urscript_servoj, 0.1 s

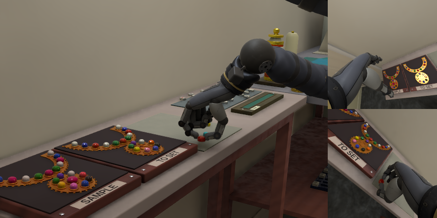R joints 35 47 -42 123 30 -88 54, 505 -214 15, 0 0 -100, 100 -6 0, 5, tips 18 32 107, 18 60 108, 7 43 68, -10 40 61, -21 40 54. L joints 109 11 -70 71 67 -99 55, 611 10 365, 0 0 -100, -100 0 0, 96, tips 15 12 123, 21 -106 124, 4 -106 125, -13 -107 122, -28 -104 102. Torso joints 665. Camera 264 829 360, 29 -92 -25, -95 -31 4
servoj([0.6135, 0.8233, -0.7363, 2.1445, 0.5249, -1.5315, 0.9512]) # right
rq_move(242) # right
set_thumb([0.018, 0.032, 0.107]) # right
set_index([0.018, 0.060, 0.108]) # right
set_middle([0.007, 0.043, 0.068]) # right
set_ring([-0.010, 0.040, 0.061]) # right
set_little([-0.021, 0.040, 0.054]) # right
servoj([1.8938, 0.1849, -1.2148, 1.2363, 1.1701, -1.7307, 0.9623]) # left
rq_move(0) # left
set_thumb([0.015, 0.012, 0.123]) # left
set_index([0.021, -0.106, 0.124]) # left
set_middle([0.004, -0.106, 0.125]) # left
set_ring([-0.013, -0.107, 0.122]) # left
set_little([-0.028, -0.104, 0.102]) # left
set_torso([0.665])

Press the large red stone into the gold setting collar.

servoj([0.7151, 0.7457, -0.7467, 2.0962, 0.5697, -1.5853, 0.8904]) # right
rq_move(255) # right
set_thumb([0.019, 0.036, 0.104]) # right
set_index([0.019, 0.054, 0.105]) # right
set_middle([0.007, 0.043, 0.066]) # right
set_ring([-0.010, 0.040, 0.059]) # right
set_little([-0.020, 0.040, 0.054]) # right
servoj([1.8928, 0.1858, -1.2149, 1.2349, 1.1701, -1.7293, 0.9605]) # left
